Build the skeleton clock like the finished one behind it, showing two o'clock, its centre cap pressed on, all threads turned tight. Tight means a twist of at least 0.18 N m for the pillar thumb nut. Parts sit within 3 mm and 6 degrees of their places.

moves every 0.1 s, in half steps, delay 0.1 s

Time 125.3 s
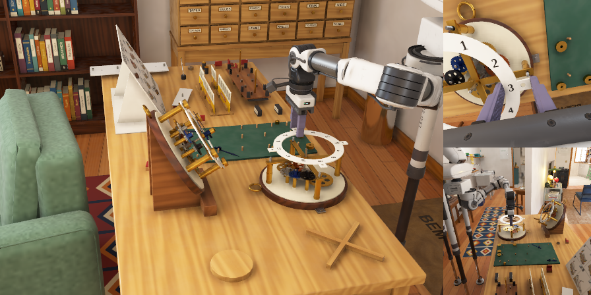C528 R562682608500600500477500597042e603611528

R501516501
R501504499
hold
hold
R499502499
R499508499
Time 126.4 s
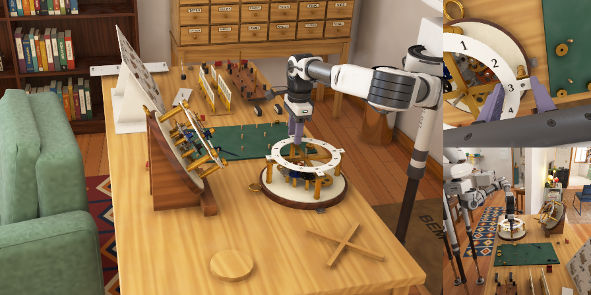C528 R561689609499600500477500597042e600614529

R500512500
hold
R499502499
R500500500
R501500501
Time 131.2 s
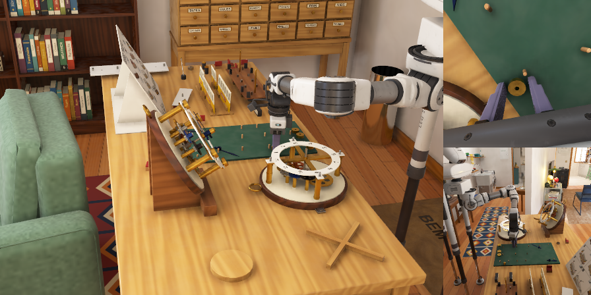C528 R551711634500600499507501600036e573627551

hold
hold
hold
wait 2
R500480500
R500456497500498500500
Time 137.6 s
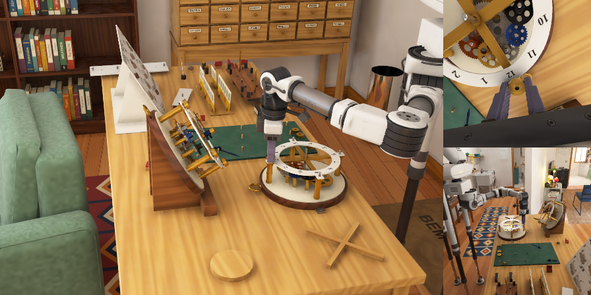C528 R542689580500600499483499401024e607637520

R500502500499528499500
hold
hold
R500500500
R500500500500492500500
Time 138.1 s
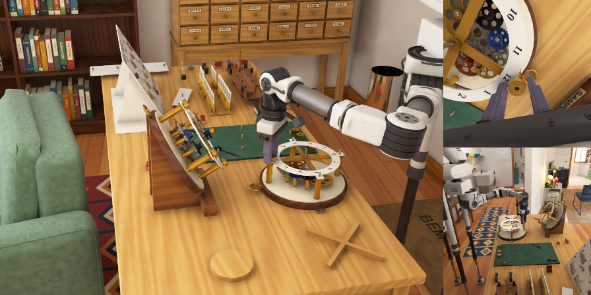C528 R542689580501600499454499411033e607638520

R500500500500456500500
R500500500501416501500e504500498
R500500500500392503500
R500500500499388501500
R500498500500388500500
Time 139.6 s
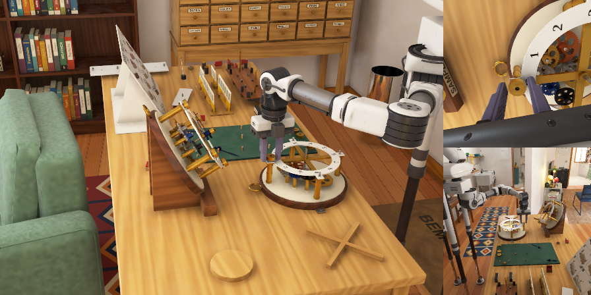C528 R542689580500600499591500541033e608631520

R500498500500388500500e500490503
R500500500499390501500
R500500500499390501500
R500498500500388500500
R500500500500388500500
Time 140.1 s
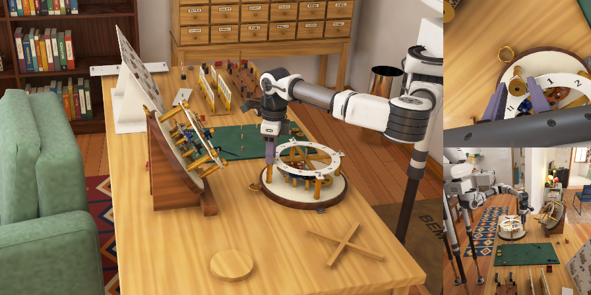C528 R542689580500600499516501599033e608628521

R500502500499388501500e501488501
R500500500499388501500
R500500500501388501500
R500500500501388501500
R500500500500390500500
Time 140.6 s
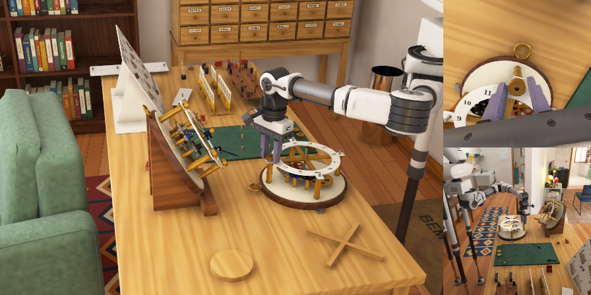C528 R542689580500600500419500559033e609622521

R500500500500390500500
R500500500499388501500
R500500500500396500500e500482506
R500500500500432500500
hold
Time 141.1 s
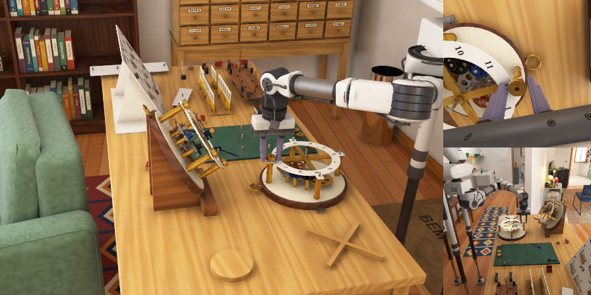C528 R542689580500600499403500476033e609617523

hold
R500500500500500500467
hold
hold
hold
hold
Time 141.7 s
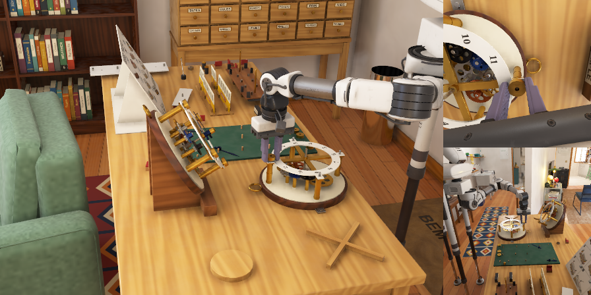C528 R542689580500600499407500464024e609617523

hold
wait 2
R500500500500544500500
R500500500500588500500
R500500500500610500500
R500498500500612500500
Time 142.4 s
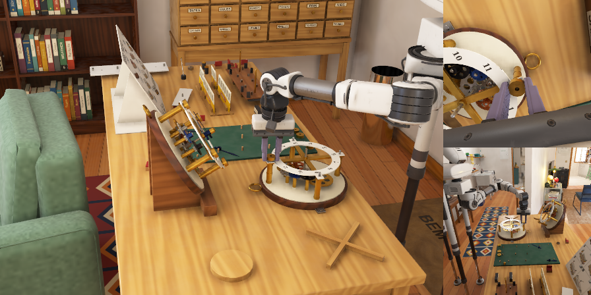C528 R542689580500600499400500503024e609619522

R500498500500612500500
R500498500499612499500e497526494
R500498500500612497500
R500498500500612497500
R500498500501612499500
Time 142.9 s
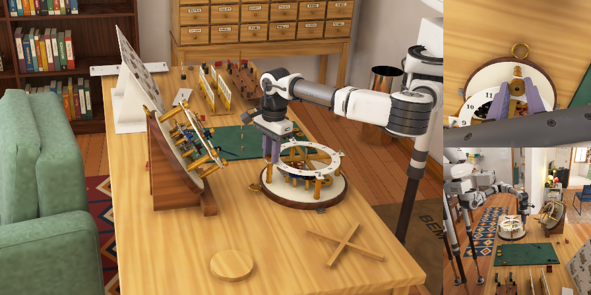C528 R542689580500600499448501585024e609625521

R500498500500612500500
R500498500500612500500
R500498500501612499500
R500498500499612499500
R500498500500612500500
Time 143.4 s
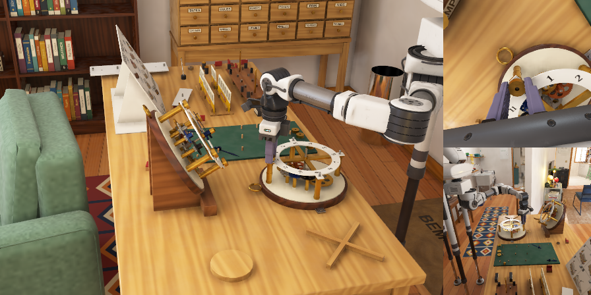C528 R542689580500600499543501590024e608629520

R500498500501612499500
R500498500500612500500
R500498500500612500500
R500498500500610497500
R500498500500610497500
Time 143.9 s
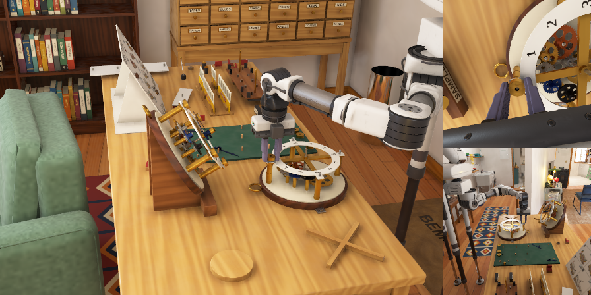C528 R542689580500600499599500513024e608632520

R500498500501612499500e497516500
R500498500501612499500
R500498500500612500500
R500498500500612500500
R500498500499612499500
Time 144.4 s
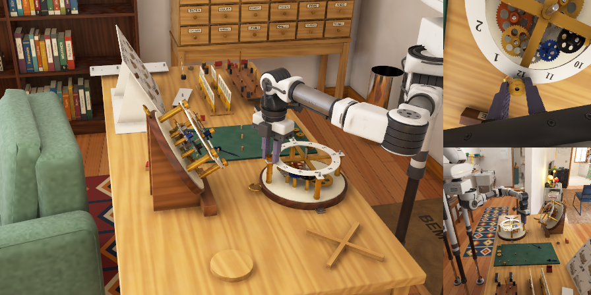C528 R542689580500600499558499418024e608636520

R500498500499612499500
R500498500499612499500
R500498500499612499500e496512502
R500498500500604497510
R500498500499568499509
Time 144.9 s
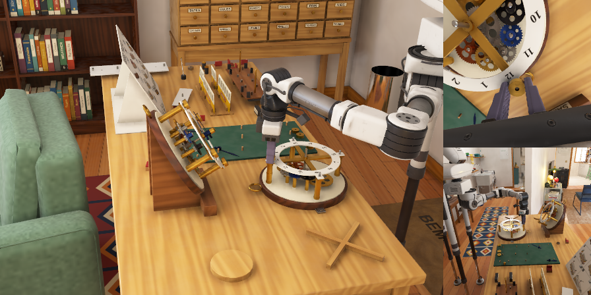C528 R542689580500600499473499404024e608638520

R500498500500528500500
hold
hold
hold
R500500500500492500500
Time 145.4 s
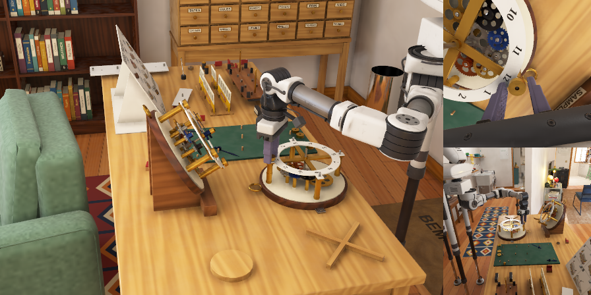C528 R542689580500600499453499412033e607639520

R500500500500454500500
R500500500500410500500
R500500500500386500500
R500500500500382500500
R500500500500382500500e499496501
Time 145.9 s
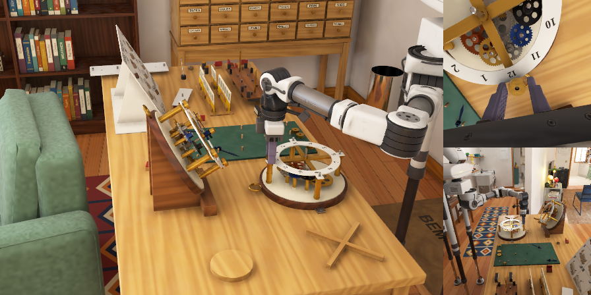C528 R542689580500600499514499401033e607637520

R500500500499382501500
R500500500499382501500
R500500500500382500500
R500500500500382500500
R500500500500382500500
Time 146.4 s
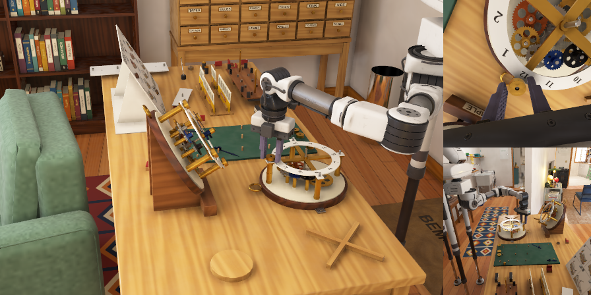C528 R542689580501600499596499473033e608634520

R500498500499384501500
R500500500499384501500e504490498
R500500500501382501500
R500500500501382501500
R500498500499382501500
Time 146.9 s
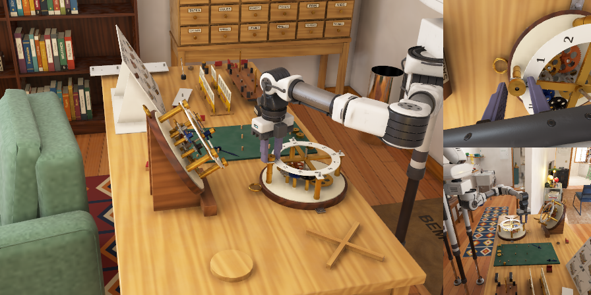C528 R541689580500600499572500569033e608630520

R501500501500382500500e497490503
R500500500500382500500
R499500499500382500500
R500500500499382501500
R500500500499382501500
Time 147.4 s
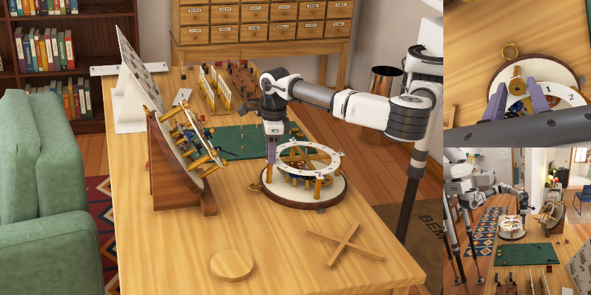C528 R542689580501600499476501597033e608626521

R500500500499382501500
R500500500500382500500
R500500500501382501500e503486503
R500500500499382501500
R500500500499382501500
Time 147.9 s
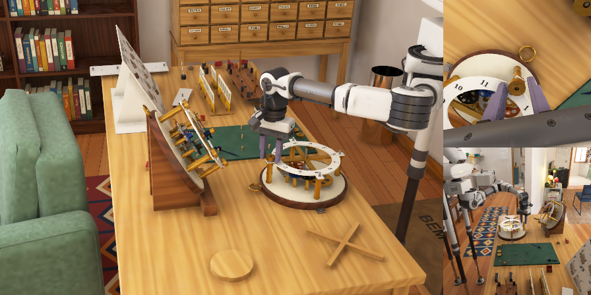C528 R542689580500600499407500537033e609622522

R500500500500390500500
R500500500500430500500
R500500500500472500500
hold
R500500500500500500467
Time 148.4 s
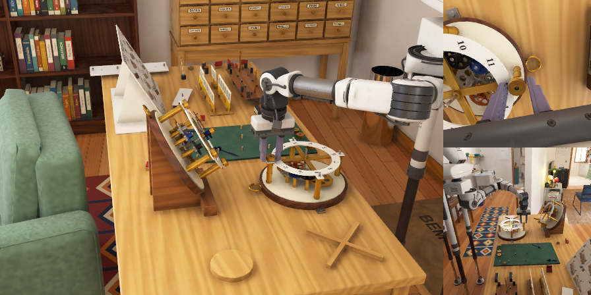C528 R542689580500600499403500475033e609618523

hold
hold
hold
hold
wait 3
R500500500500544500500
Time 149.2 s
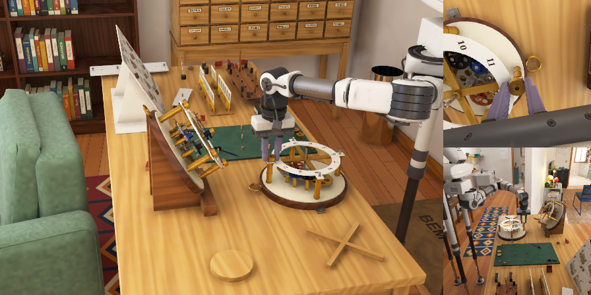C528 R542689580501600499403500475024e609618523

R500500500500586500500
R500500500501608499500e500528492
R500500500501608499500
R500500500501610499500
R500500500500610500500
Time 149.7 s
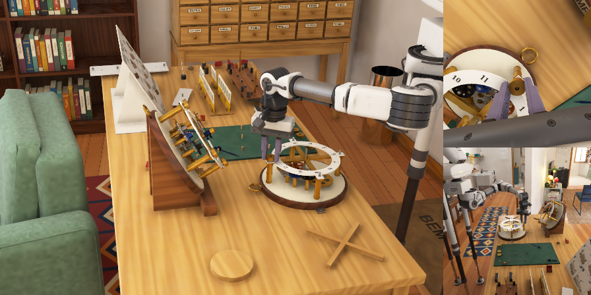C528 R542689580500600499409501541024e609622521

R500500500501610499500
R500500500501608499500
R500500500500608500500
R500500500500610500500
R500500500500610500500e496524499
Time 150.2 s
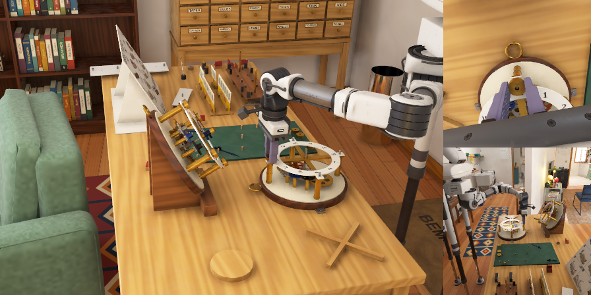C528 R542689580500600499483501598024e608626521

R500500500500610500500
R500500500499610499500
R500500500499610499500
R500500500500610497500
R500500500501610499500
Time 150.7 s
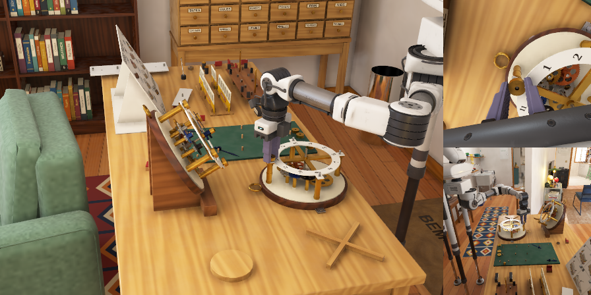C528 R542689580500600499572501569024e608631520

R500500500501610499500
R500500500501610499500
R500500500500608497500
R500500500500608497500
R500500500500610497500
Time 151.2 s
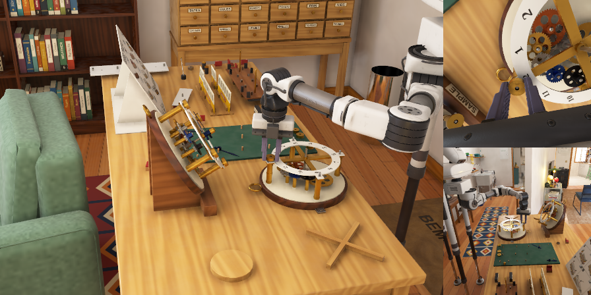C528 R542689580500600499598500480024e608634520

R500500500499610499500e497516500
R500500500499610499500
R500500500499610499500
R500500500499610499500
R500500500500608497500
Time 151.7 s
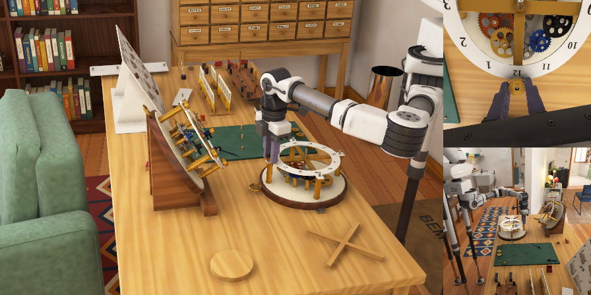C528 R542689580500600499529499404024e608637520

R500500500500608497500
R500500500500602500510
R500500500500568500509
hold
hold
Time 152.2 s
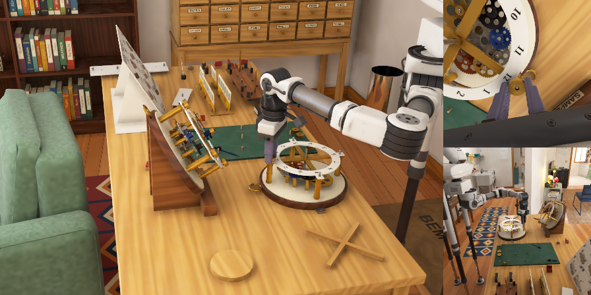C528 R542689580500600499455499411024e607638520

hold
hold
R500500500500494500500
R500500500500456500500
R500500500500416500500
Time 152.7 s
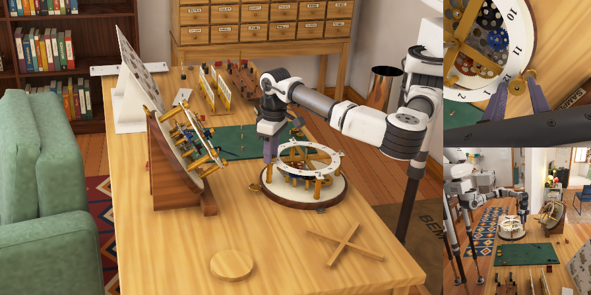C528 R542689580500600499455499411033e607638520

R500500500500394500500e500496500
R500500500500390500500
R500500500499390501500
R500500500499390501500
R500500500500388500500
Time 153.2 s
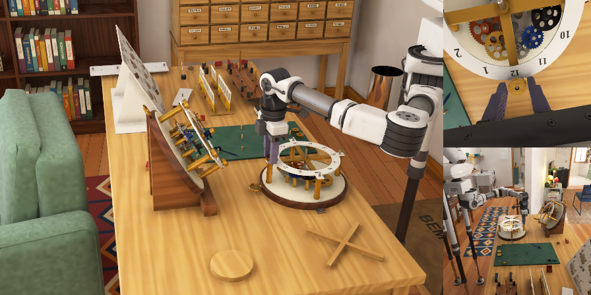C528 R541689580500600499538499408033e607636520

R500500500500388500500e500496500
R500500500500388500500
R500500500499390501500
R500500500499390501500
R500498500500390503500
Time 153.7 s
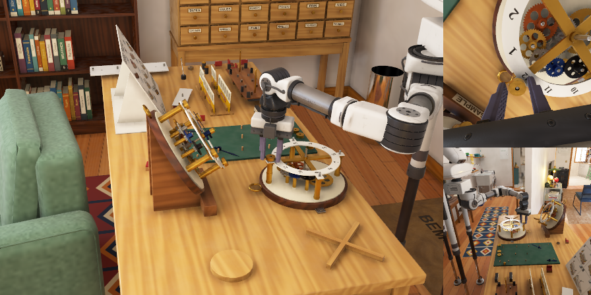C528 R542689580501600499598499481033e607634520

R500498500501390501500
R500500500500390500500
R500500500500388500500e499494501
R500500500499388501500
R500500500499390501500
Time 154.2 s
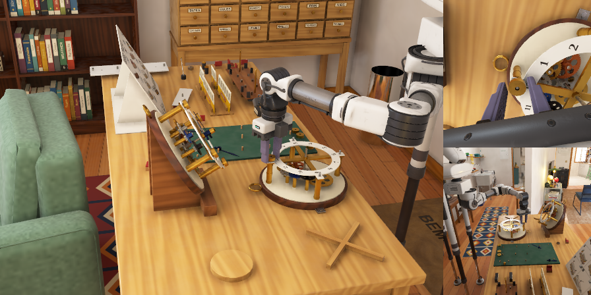C528 R541689580501600499562500578033e608631520

R500500500500390500500
R500500500501390501500
R500500500500388503500
R500500500499388501500
R500500500500390500500
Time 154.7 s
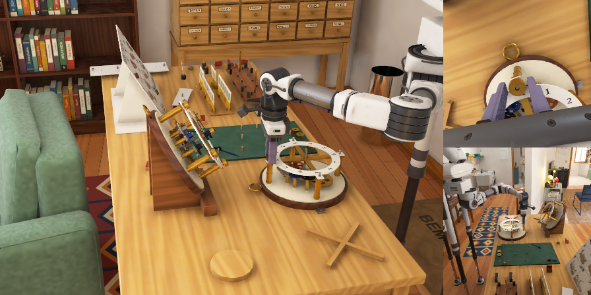C528 R542689580500600499479501598033e608627521

R500500500500390500500
R500500500500390500500e504484501
R500500500500390500500
R500500500500388500500
R500498500499388501500e502480504
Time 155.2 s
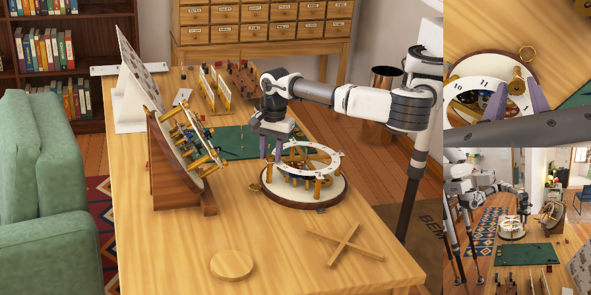C528 R542689580501600499407501537033e609622522

R500500500499396501500
R500500500500434500500
R500500500500474500500
hold
R500500500500500500467
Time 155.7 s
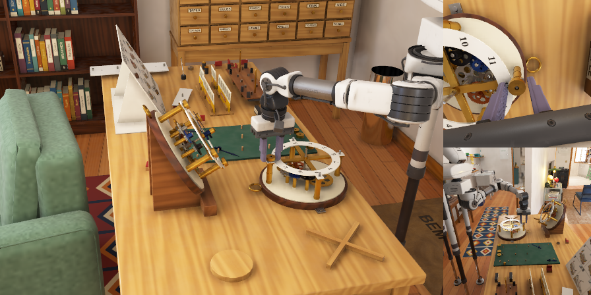C528 R542689580500600499405500469033e609618522

hold
hold
hold
hold
hold
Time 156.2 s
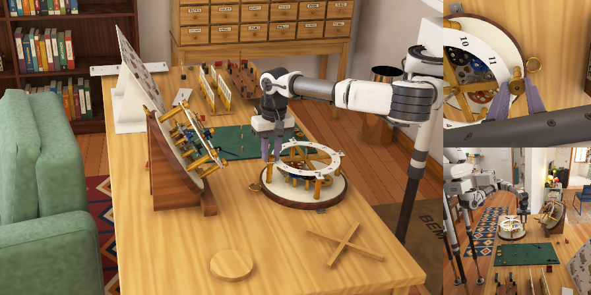C528 R542689580501600499405500469024e609618522

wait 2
R500500500500544500500
R500500500500588500500
R500500500500610500500
R500500500500610500500
R500500500501610499500
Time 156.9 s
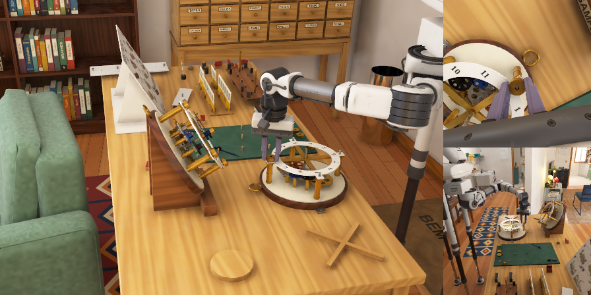C528 R542689580500600499404500527024e609621522

R500500500501610499500
R500500500501610499500e498524496
R500500500500612500500
R500500500499612499500
R500500500499612499500
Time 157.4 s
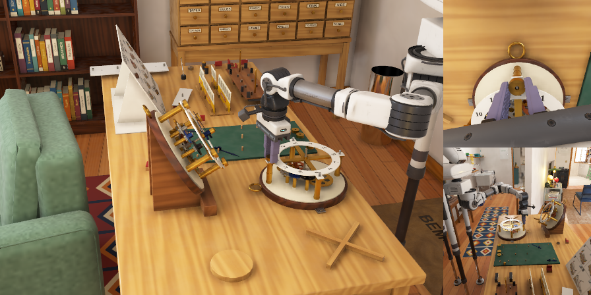C528 R542689580500600499469501595024e609626521

R500500500500610497500
R500500500500610497500
R500500500500610500500
R500500500500612500500
R500500500500612500500e499520499
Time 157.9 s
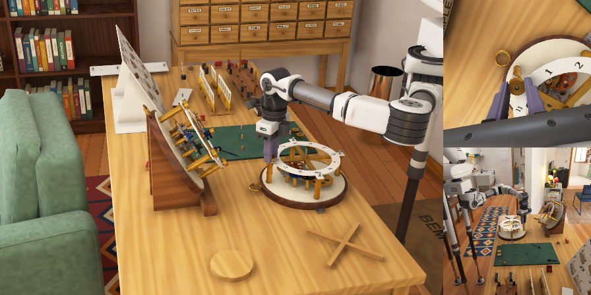C528 R542689580500600499569501572024e608630520

R500500500501610499500
R500500500501610499500
R500500500500610497500
R500500500500612497500
R500500500500612497500
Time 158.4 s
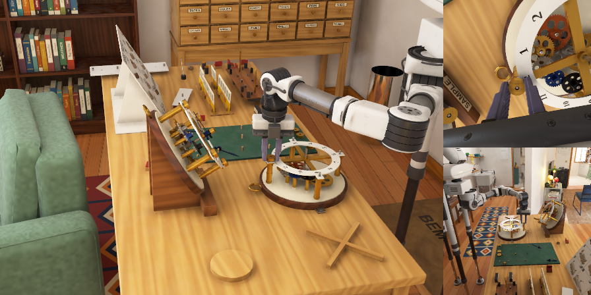C528 R542689580500600499600500492024e608634520

R500500500501612499500
R500500500501610499500
R500500500500610497500
R500500500499610499500
R500500500499612499500
